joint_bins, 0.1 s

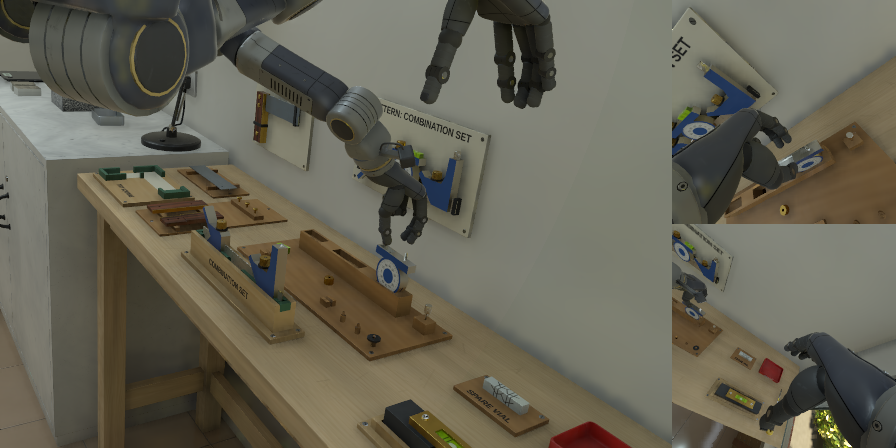R joints -27 107 55 109 -79 -113 -77, 411 -321 442, 0 0 -100, 100 0 0, 96, tips 15 -12 123, 21 106 124, 4 106 125, -13 107 122, -28 104 102. L joints 6 86 -109 63 57 -55 75, 631 -3 133, 0 0 -100, -100 0 0, 30, tips 15 -25 124, 24 -70 125, 7 -70 125, -10 -40 66, -21 -39 59. Torso joints 693. Base. Camera -96 -798 534, 56 75 -34, 82 -56 12

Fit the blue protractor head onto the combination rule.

128 128 128 128 128 128 128 255 128 128 128 128 128 128 128 128 128 128 128 128 128 128 128 127 125 127 126 126 130 129 81 128 128 128 128 128 128 128 128 128 128 128 128 128 128 128 128 128 128 128
